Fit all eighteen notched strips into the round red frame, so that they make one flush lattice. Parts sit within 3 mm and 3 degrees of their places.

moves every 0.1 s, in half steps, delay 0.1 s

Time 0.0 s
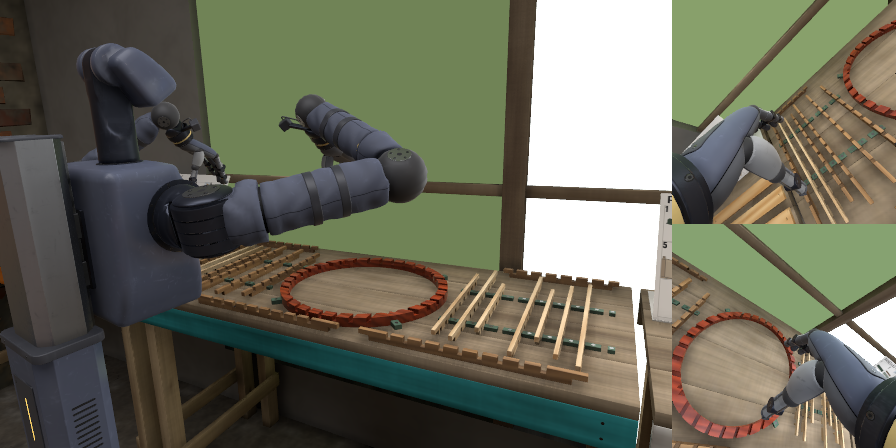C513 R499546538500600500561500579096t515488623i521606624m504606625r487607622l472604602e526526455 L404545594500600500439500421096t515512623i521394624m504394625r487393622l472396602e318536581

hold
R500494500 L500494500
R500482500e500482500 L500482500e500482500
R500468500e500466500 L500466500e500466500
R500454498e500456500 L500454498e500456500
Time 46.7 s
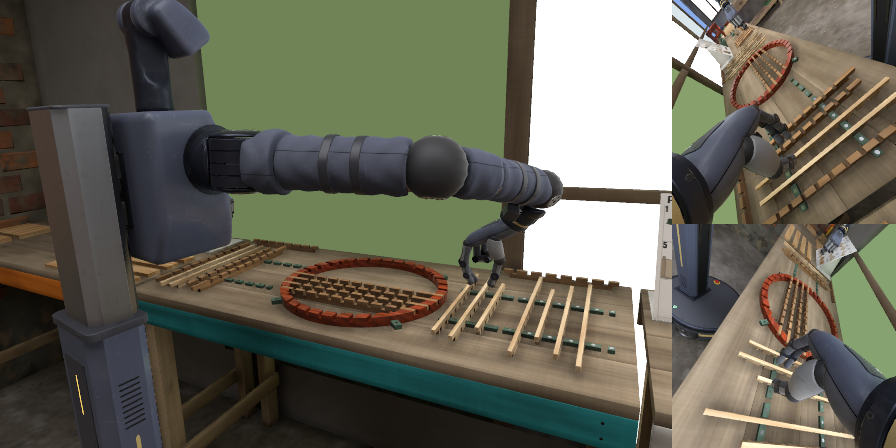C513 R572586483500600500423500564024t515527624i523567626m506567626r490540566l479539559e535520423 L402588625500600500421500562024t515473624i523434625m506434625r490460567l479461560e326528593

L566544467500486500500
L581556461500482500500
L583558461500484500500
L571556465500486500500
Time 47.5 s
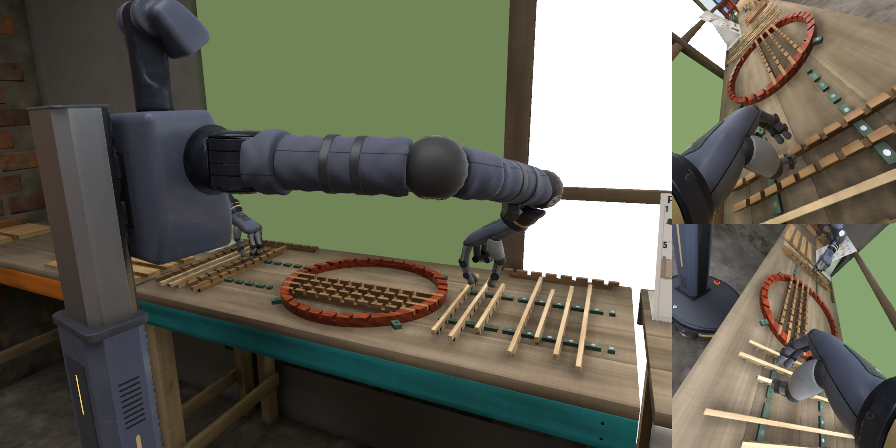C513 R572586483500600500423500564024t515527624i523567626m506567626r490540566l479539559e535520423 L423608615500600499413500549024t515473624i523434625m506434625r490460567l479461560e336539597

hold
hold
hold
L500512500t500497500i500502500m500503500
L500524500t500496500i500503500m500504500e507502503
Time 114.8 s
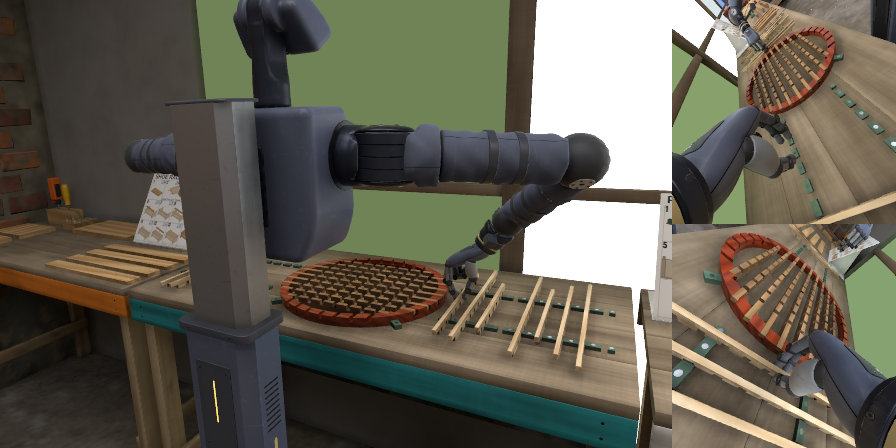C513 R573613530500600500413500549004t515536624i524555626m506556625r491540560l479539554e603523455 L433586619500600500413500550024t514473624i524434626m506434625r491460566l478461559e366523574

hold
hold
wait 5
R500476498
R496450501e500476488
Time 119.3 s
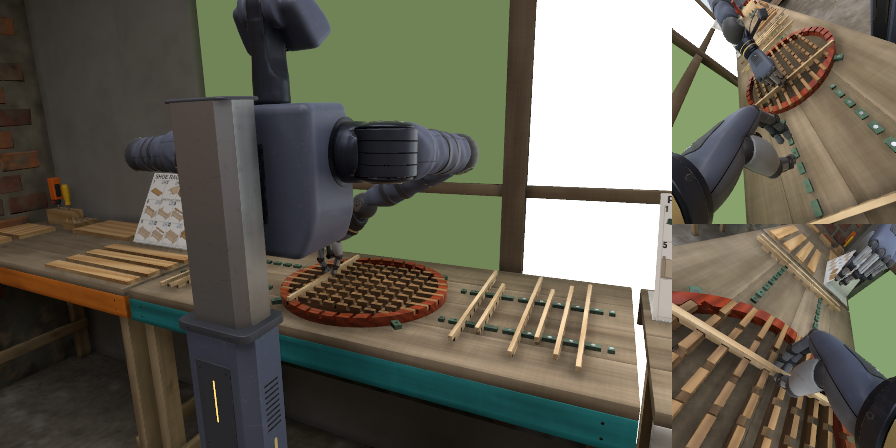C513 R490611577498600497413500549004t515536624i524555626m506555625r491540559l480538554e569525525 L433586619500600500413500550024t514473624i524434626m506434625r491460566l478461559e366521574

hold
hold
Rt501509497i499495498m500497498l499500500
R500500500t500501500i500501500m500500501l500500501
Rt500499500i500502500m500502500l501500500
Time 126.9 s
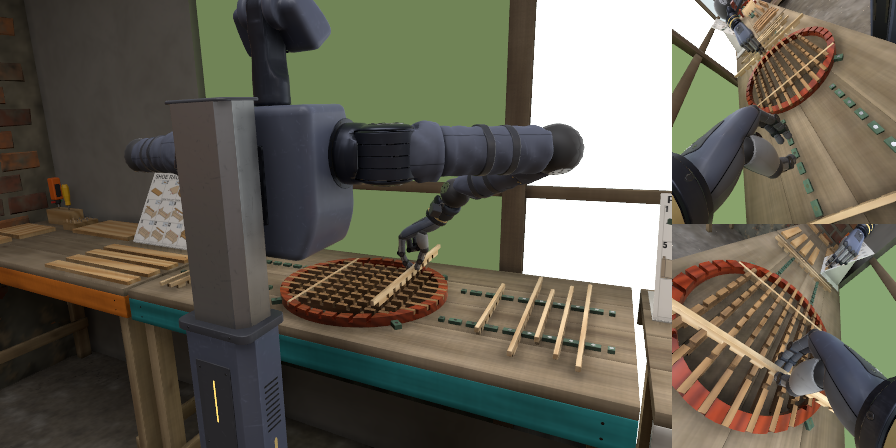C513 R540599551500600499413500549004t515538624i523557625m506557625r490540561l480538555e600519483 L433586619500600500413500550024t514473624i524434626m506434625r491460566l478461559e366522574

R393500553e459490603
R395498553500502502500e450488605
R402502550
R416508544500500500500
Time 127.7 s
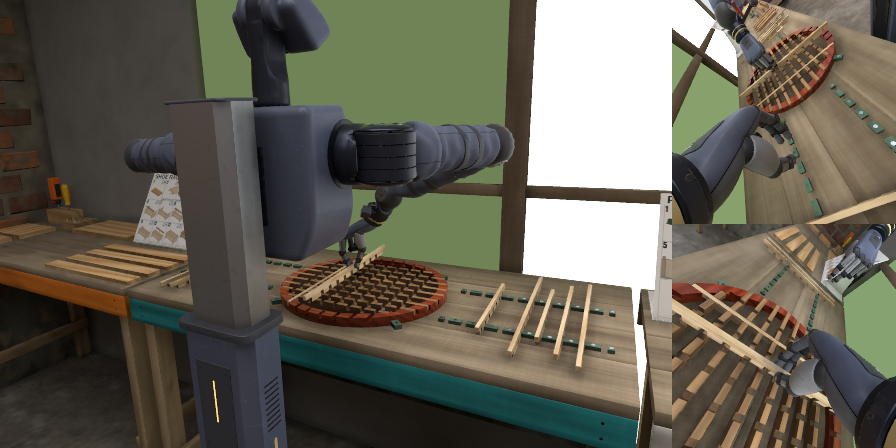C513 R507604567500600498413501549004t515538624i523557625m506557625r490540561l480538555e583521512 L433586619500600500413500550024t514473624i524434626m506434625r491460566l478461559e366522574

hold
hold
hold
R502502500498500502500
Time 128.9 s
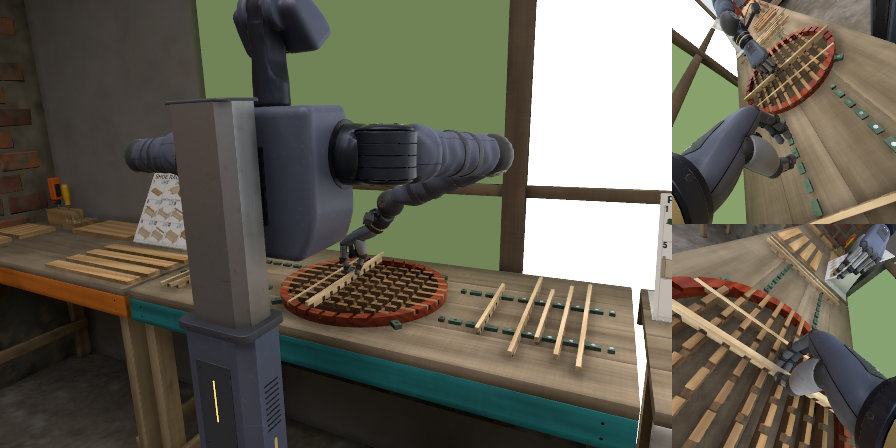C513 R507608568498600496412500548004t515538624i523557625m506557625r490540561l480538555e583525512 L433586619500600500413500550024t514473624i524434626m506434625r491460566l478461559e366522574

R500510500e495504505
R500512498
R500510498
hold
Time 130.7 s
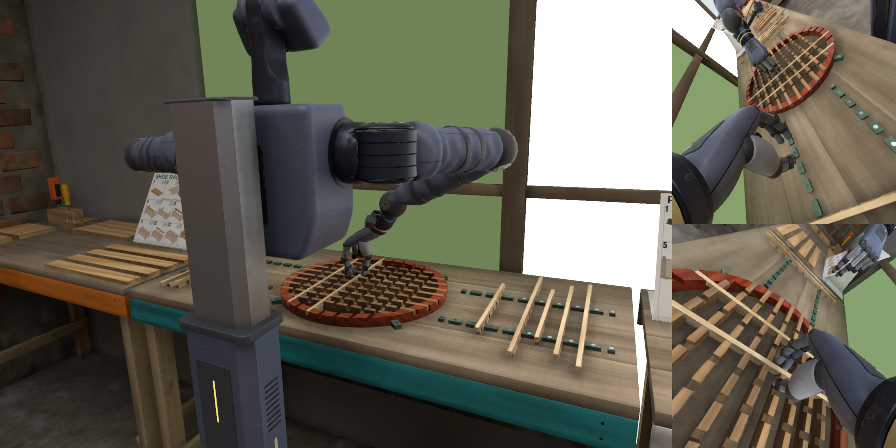C513 R510608566500600500413500550021t515529624i523565625m506565625r490540564l478539558e585523510 L433586619500600500413500550024t514473624i524434626m506434625r491460566l478461559e366522574

R500514498r500500502e497502505
hold
hold
R502494500
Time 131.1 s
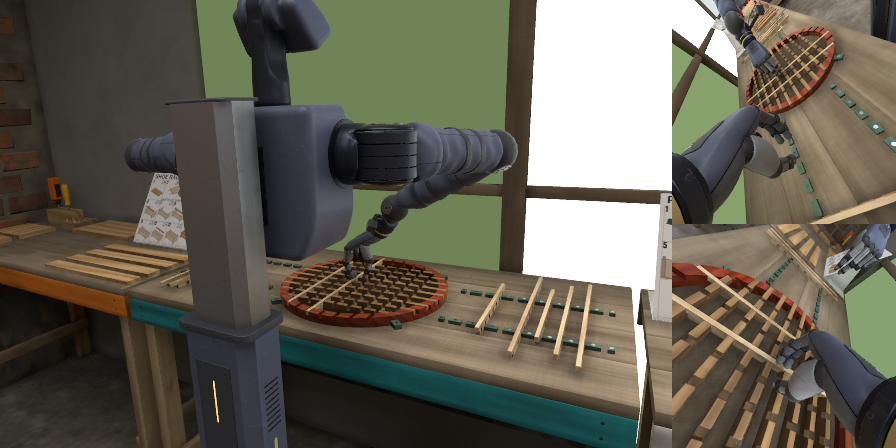C513 R511610566500600500413500550021t515529624i523564625m506565625r490540566l478539559e585523510 L433586619500600500413500550024t514473624i524434626m506434625r491460566l478461559e366522574

R504484499
R508468497
R518460487
R550470470
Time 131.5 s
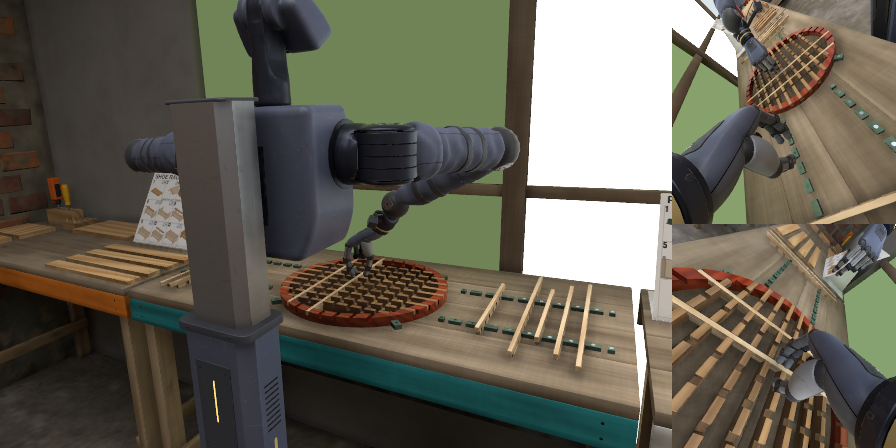C513 R512605565500600500413500550022t515529624i523565625m506565625r490540566l478539559e587519507 L433586619500600500413500550024t514473624i524434626m506434625r491460566l478461559e366522574

R584488453e550496419
R598498442e552502403
R602500440e546508394
R600500442e538506393
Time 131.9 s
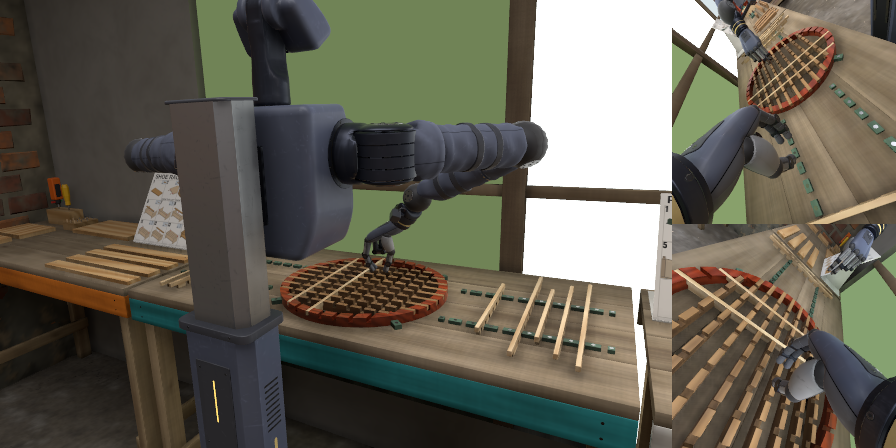C513 R533603553500600501413500550022t515529624i523565625m506565625r490540566l478539559e599520486 L433586619500600500413500550024t514473624i524434626m506434625r491460566l478461559e366522574

R600500442e528506394
R600500442e519506400
R600500442e512502405
R602502442
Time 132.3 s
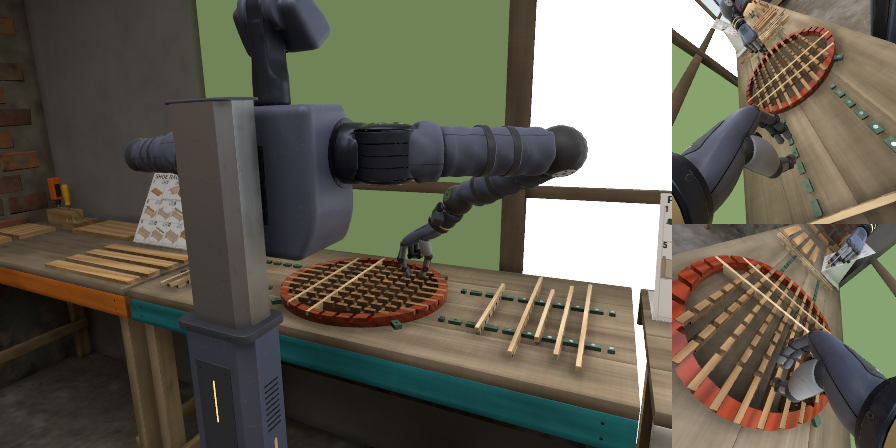C513 R556602540500600501413500550022t515529624i523565625m506565625r490540566l478539559e603521464 L433586619500600500413500550024t514473624i524434626m506434625r491460566l478461559e366522574

R602502442
R601500444
R599500444
R593502447
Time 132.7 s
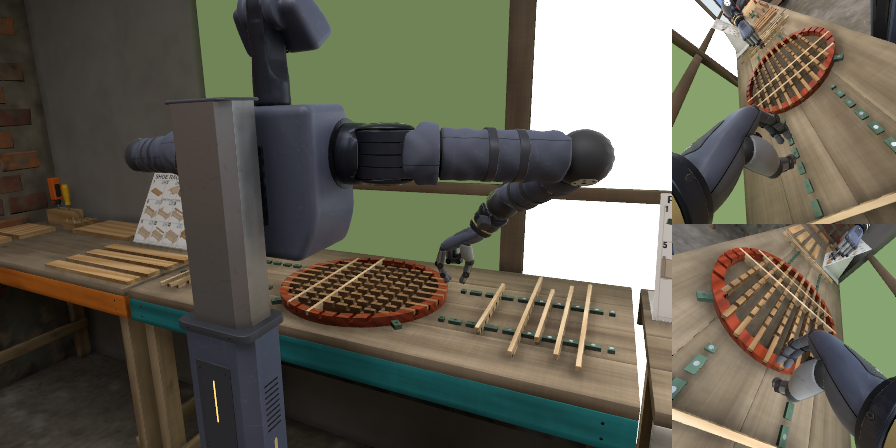C513 R575603529500600501413500550022t515529624i523565625m506565625r490540566l478539559e602522446 L433586619500600500413500550024t514473624i524434626m506434625r491460566l478461559e366522574

R580508453e495496470
R550522472
R522530488
R508522497
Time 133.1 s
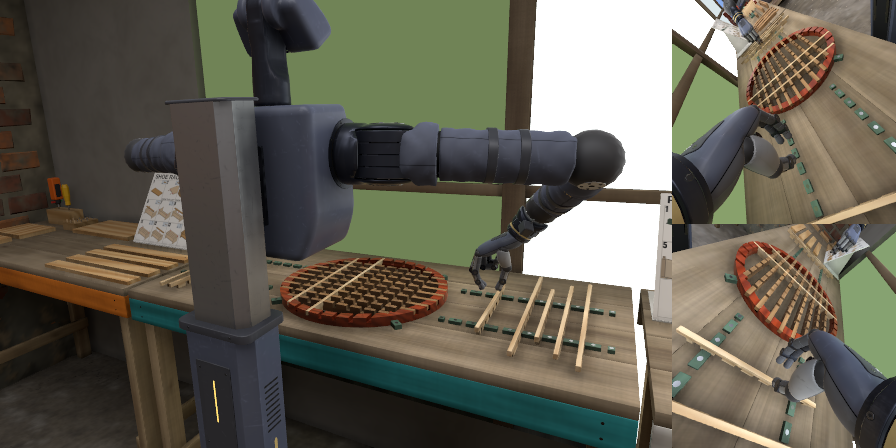C513 R590607520500600500413500550022t515529624i523565625m506565625r490540566l478539559e602522443 L433586619500600500413500550024t514473624i524434626m506434625r491460566l478461559e366522574

hold
hold
hold
hold
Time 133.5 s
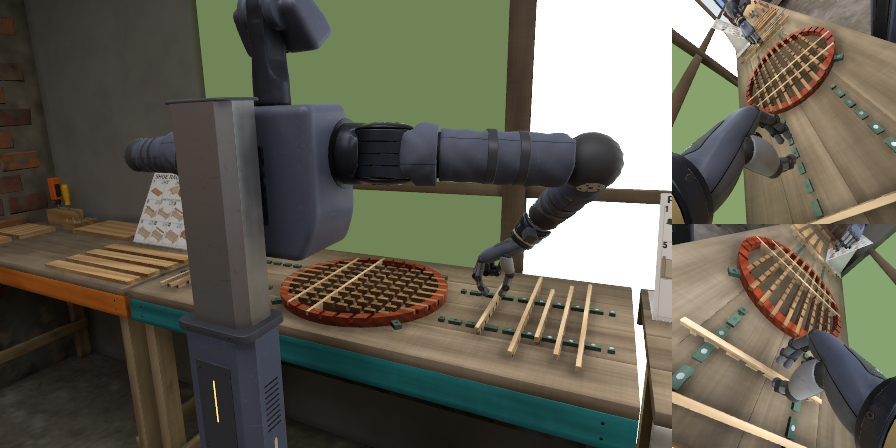C513 R590608520500600500413500550022t515529624i523565625m506565625r490540566l478539559e602522443 L433586619500600500413500550024t514473624i524434626m506434625r491460566l478461559e366522574

hold
R498500500
R498500500
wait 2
R500514500t500505500i500495500m500496500
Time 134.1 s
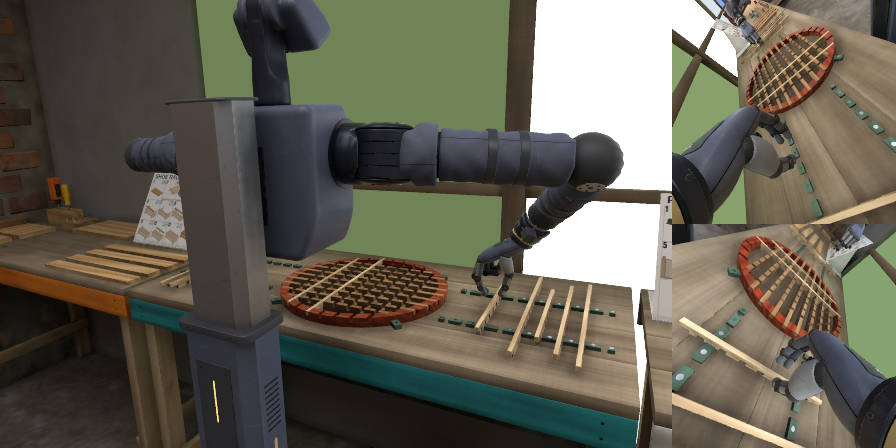C513 R590608520500600500413500550022t515529624i523565625m506565625r490540566l478539559e602522443 L433586619500600500413500550024t514473624i524434626m506434625r491460566l478461559e366522574

R500526500
R500526500i500495500m500496500
R500520498t500504500i500495500m500496500
R500510500t500504500i500495500m500496500
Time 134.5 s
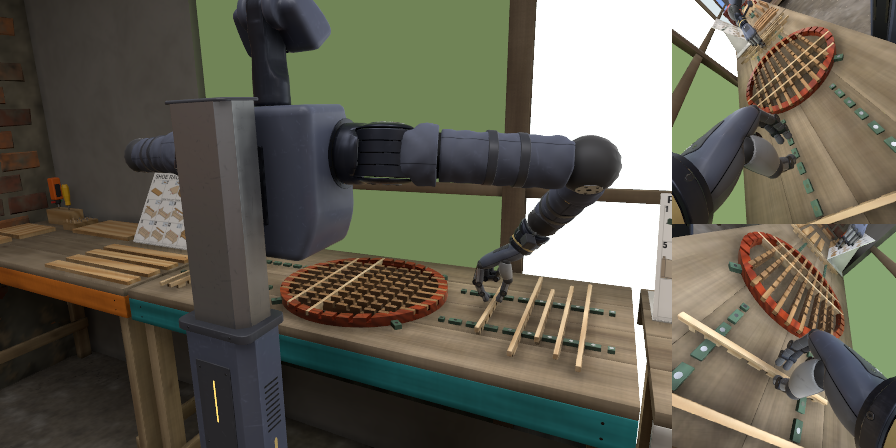C513 R590612520500600500413500550012t515533624i523560626m506561625r490540566l478539559e602524445 L433586619500600500413500550024t514473624i524434626m506434625r491460566l478461559e366522574

Rt500504500i500494500m500496500
Rt500504500i500494500m500495500
Rt500499500i500499499m500495500
Rt500502499i500499499m500499500
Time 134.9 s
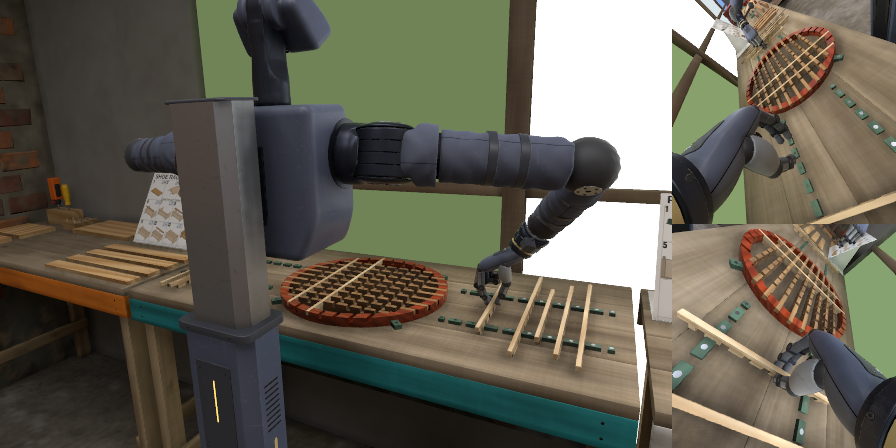C513 R590613520500600500413500550006t515535625i524556626m506556625r490540566l478539559e602524445 L433586619500600500413500550024t514473624i524434626m506434625r491460566l478461559e366522574

Rt501510497i499495498m500499499r500500499
Rt502517495i498492498m500496498r500500497l501501498
Rt502520493i498489497m499493496l501501497
Ri498489496l501500497
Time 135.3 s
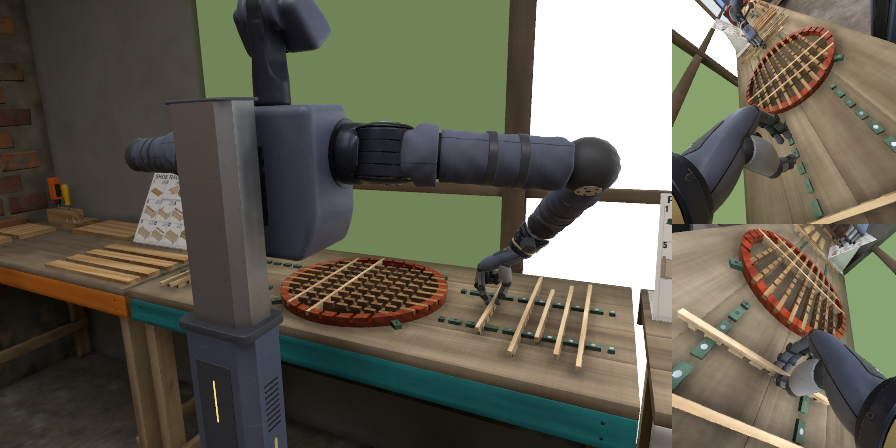C513 R590613520500600500413500550004t515537624i524556626m506556625r490540563l479539558e602524445 L433586619500600500413500550024t514473624i524434626m506434625r491460566l478461559e366522574

Rm499492496r500500499l501499498
Ri498491497l501499498
Rl501499498
hold
Rm500493496
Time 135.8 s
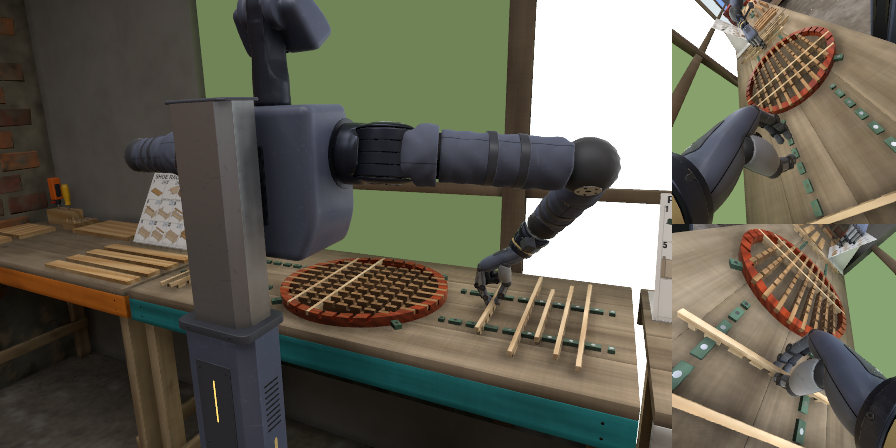C513 R590613520500600500413500550004t515537624i525555626m506556625r490540562l480538555e602524445 L433586619500600500413500550024t514473624i524434626m506434625r491460566l478461559e366522574

hold
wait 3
R500474498
R496446501
R472432516
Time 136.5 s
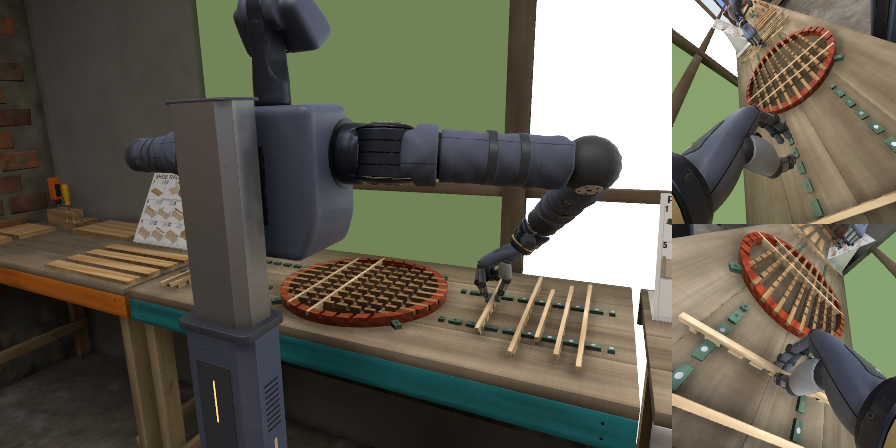C513 R589606521500600500413500550004t515537624i525555626m507556625r490540562l480538555e602523443 L433586619500600500413500550024t514473624i524434626m506434625r491460566l478461559e366522574

R444438531e503480508
R418462547498500500500
R400486560
R394500561498500502500
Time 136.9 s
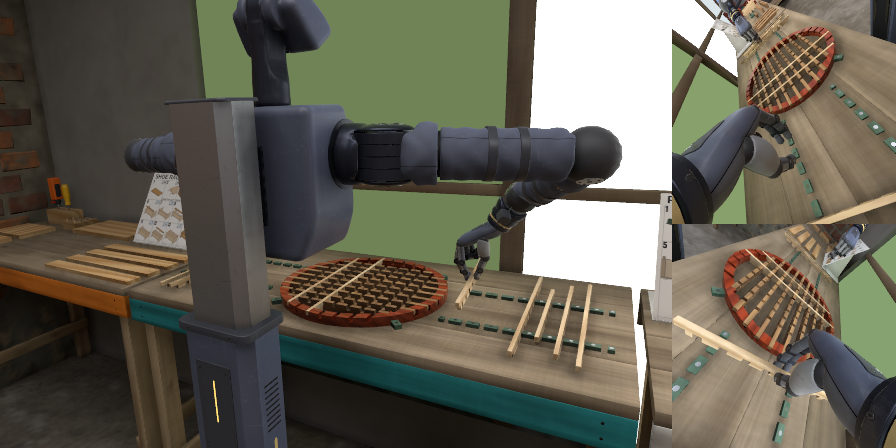C513 R570599532500600499413501550004t515537624i525555626m507556625r490540562l480538555e603520449 L433586619500600500413500550024t514473624i524434626m506434625r491460566l478461559e366522574

R394502561e505498582
R399502556500500502500e500492589
R412508548
R446524531
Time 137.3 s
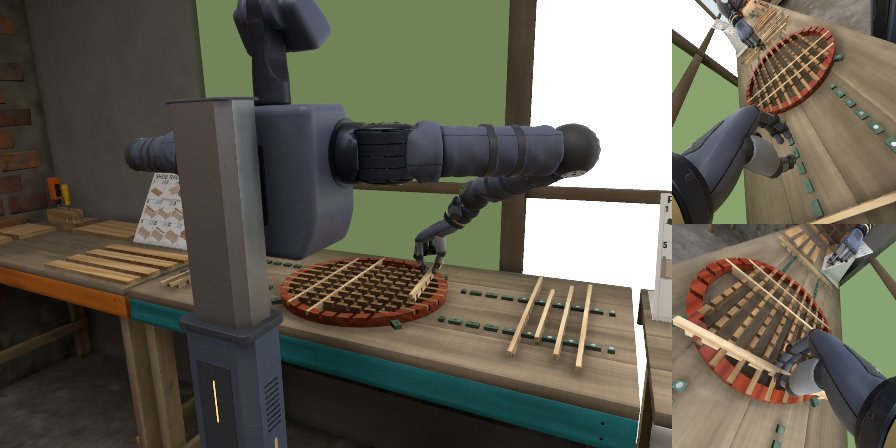C513 R551600542499600499413500550004t515537624i525555626m507556625r490540562l480538555e603520468 L433586619500600500413500550024t514473624i524434626m506434625r491460566l478461559e366522574

R478534514500500500500
R496524503
R500508498
hold
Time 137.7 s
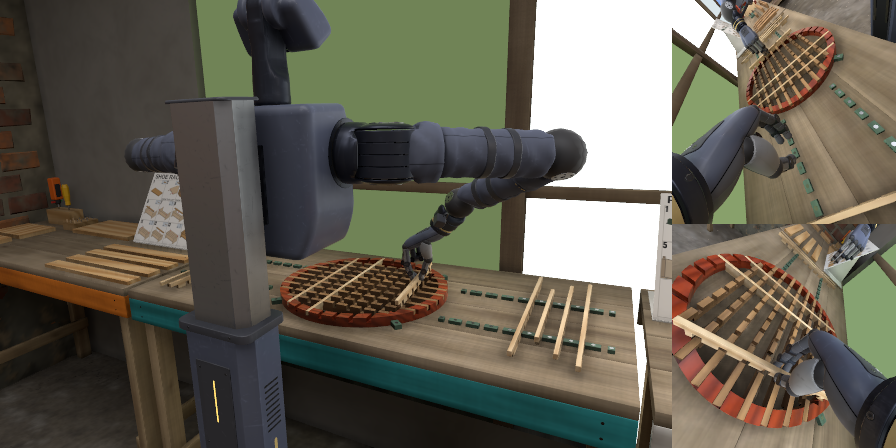C513 R548605544499600498413500550004t515537624i525555626m507556625r490540562l480538555e602522472 L433586619500600500413500550024t514473624i524434626m506434625r491460566l478461559e366522574

hold
hold
R502502500498502502500
R502504502
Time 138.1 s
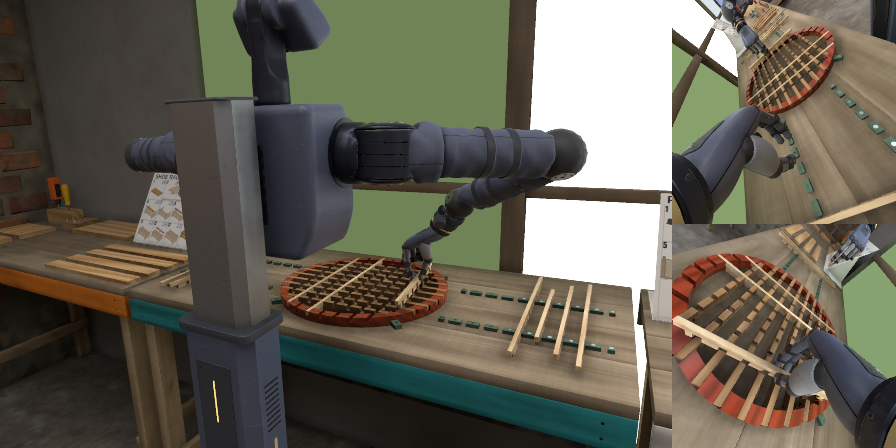C513 R548605544499600498413500550004t515537624i525555626m507556625r490540562l480538555e602522472 L433586619500600500413500550024t514473624i524434626m506434625r491460566l478461559e366522574

R500504502498504502500
R500504502498508502500
R500504502498506502500
R500504500498504500500
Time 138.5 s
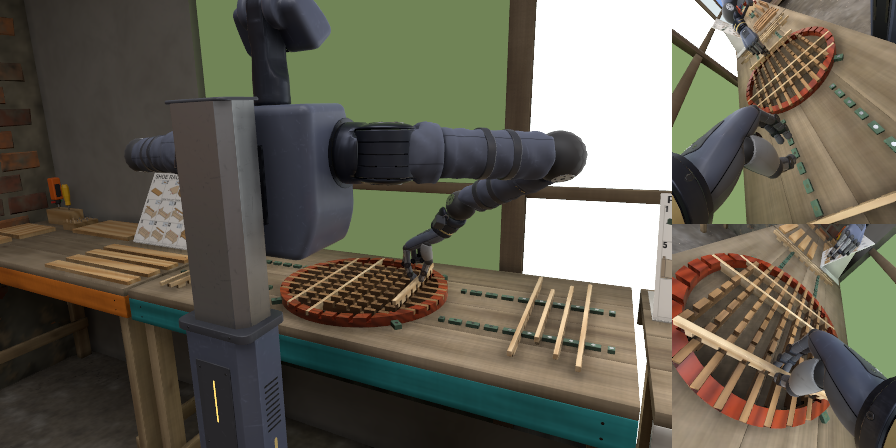C513 R548606544497600497415499553004t515537624i525555626m507556625r490540562l480538555e602523472 L433586619500600500413500550024t514473624i524434626m506434625r491460566l478461559e366522574

R500504500
R500506500
R500510500
R500510500
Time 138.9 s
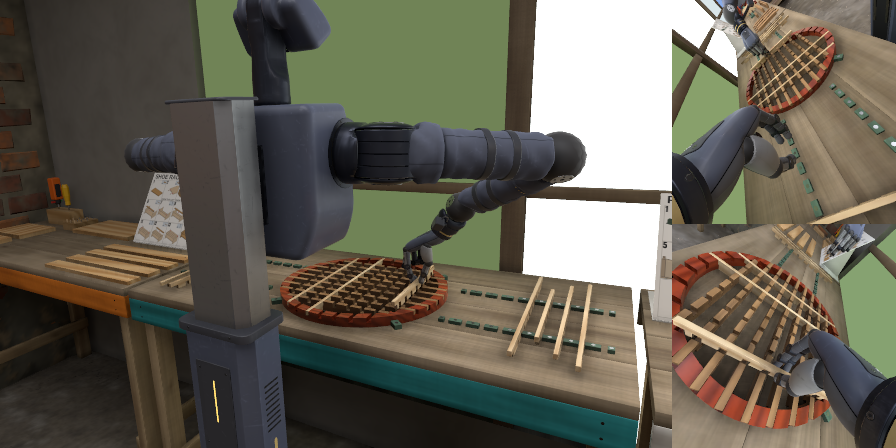C513 R548607544497600496416500554004t515537624i525555626m507556625r490540562l480538555e602524472 L433586619500600500413500550024t514473624i524434626m506434625r491460566l478461559e366522574

R500508500
R500508500
R500508500
R500508500
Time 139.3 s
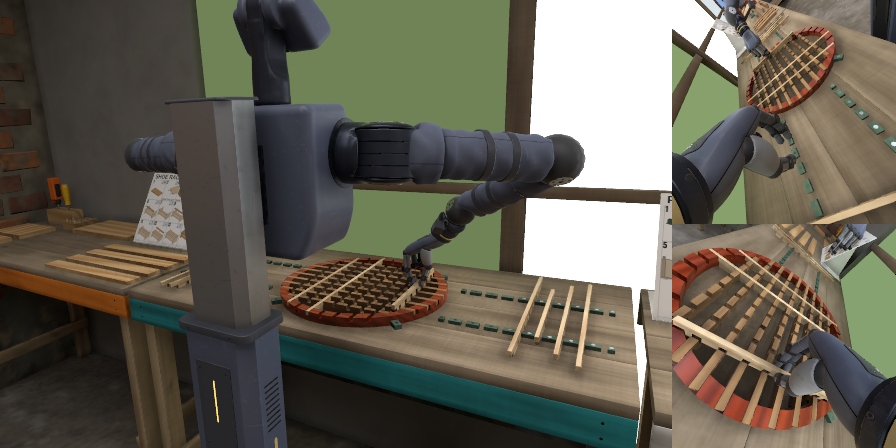C513 R548609544497600496416500554004t515537624i525555626m507556625r490540562l480538555e602525473 L433586619500600500413500550024t514473624i524434626m506434625r491460566l478461559e366522574

R500508500
R500508500
Rl499500500
Rm500496498
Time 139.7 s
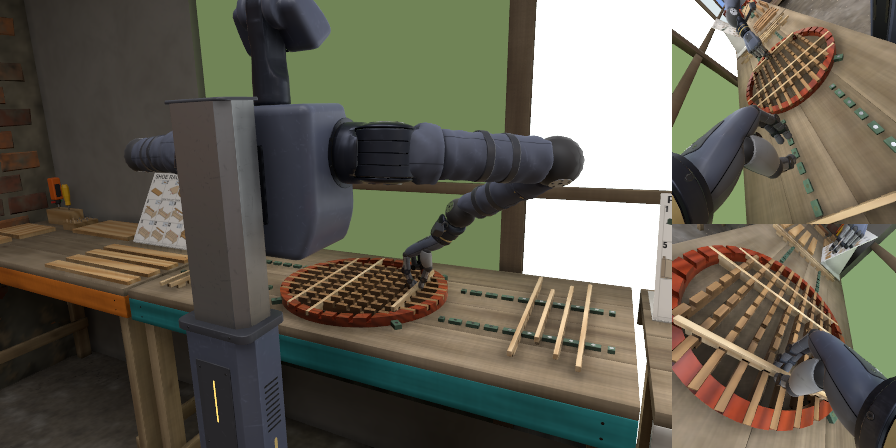C513 R548610545497600496416500554004t515537624i525555626m507556624r490540562l479538555e602525473 L433586619500600500413500550024t514473624i524434626m506434625r491460566l478461559e366522574

hold
Rl501500500
Rm499495498
Rt501513495i499495498m499496498
Rt500505499i500498500m500499500l499500500
R500502500t500499500i500501500m500501500
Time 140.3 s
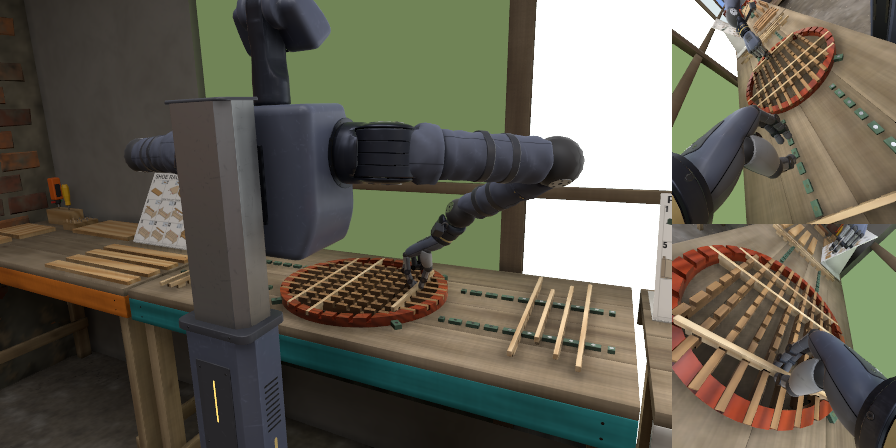C513 R548610544497600496416500554004t515537624i525555626m507557625r490540562l479538555e602525473 L433586619500600500413500550024t514473624i524434626m506434625r491460566l478461559e366522574

Rt500498500i500502500m500502500
R500500498t500497500i500504500m500504500
R502492498504494497500t500497500i500505500m501505500
R503486495509488495500t500493500i500512500m500508501r500500502l501500502
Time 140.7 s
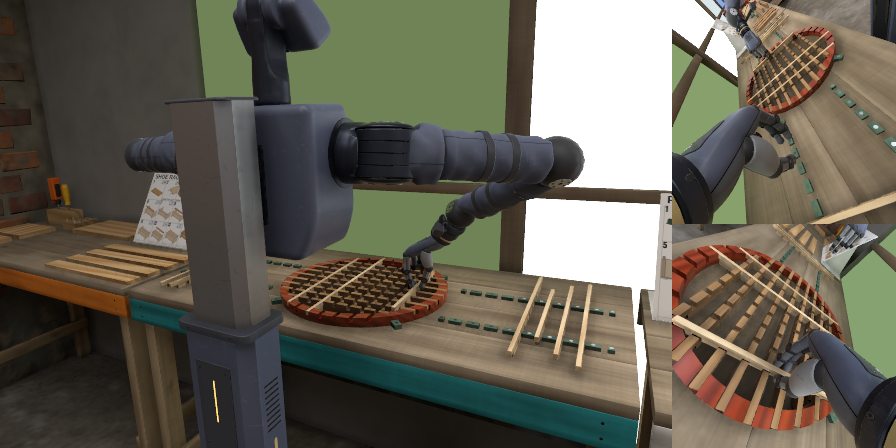C513 R548610544498600497415500553012t515533625i525559627m507560624r490540562l478538555e602525473 L433586619500600500413500550024t514473624i524434626m506434625r491460566l478461559e366522574

R511484492t500495500i499508499m500505501
R519488489t500497500i499504499m499503501r500500502e503488483
R517500491r500500502l501500501
R509512495l501500501
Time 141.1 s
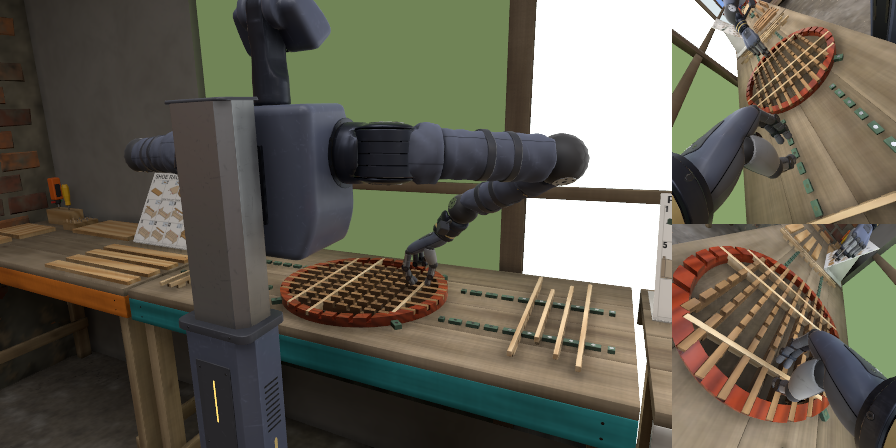C513 R551608543500600500413500550022t515528625i524566626m507566626r490540565l479538557e603523469 L433586619500600500413500550024t514473624i524434626m506434625r491460566l478461559e366522574

R503516495
R502512498l500501501
R500506500
hold
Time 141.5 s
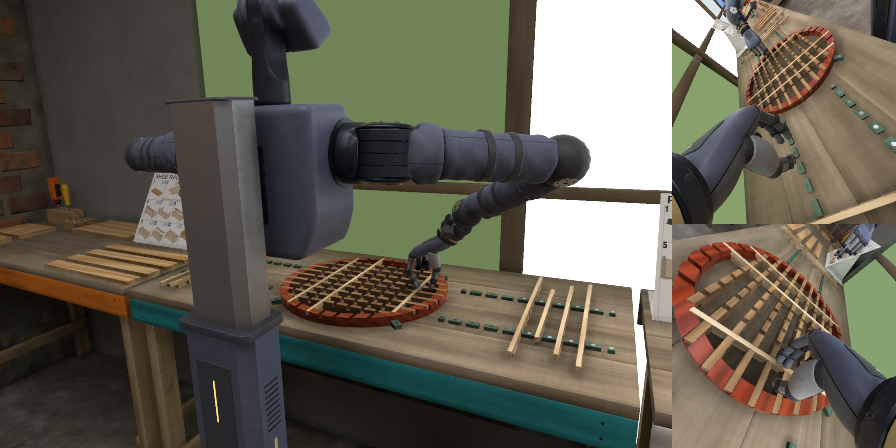C513 R552610542500600500413499550022t515528625i524566625m506565625r490540566l479538558e602525469 L433586619500600500413500550024t514473624i524434626m506434625r491460566l478461559e366522574

R500494500l500500501
R502484500l500500501
R508468497
R519460489l500501501
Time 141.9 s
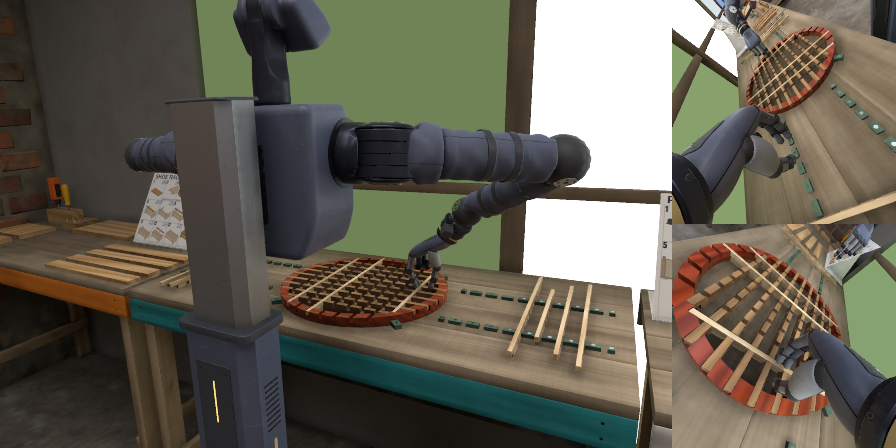C513 R552608542500600500413500550022t515528625i524566625m506565626r490540566l479538559e603523467 L433586619500600500413500550024t514473624i524434626m506434625r491460566l478461559e366522574

R550470472
R582486457
R599496448e499496429
R603502446e496494438
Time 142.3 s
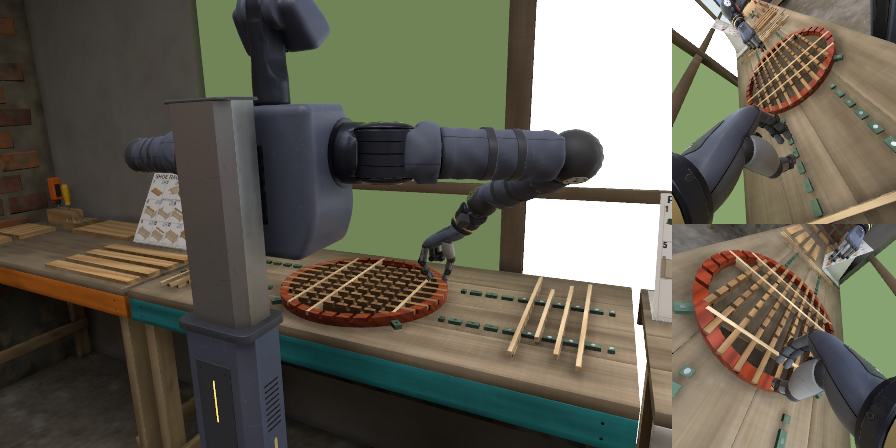C513 R566602535500600500413500550022t515528625i524566625m506565626r490540566l479539560e603522454 L433586619500600500413500550024t514473624i524434626m506434625r491460566l478461559e366522574

R601502446e495494442
R601500446
R601498446
R599500446
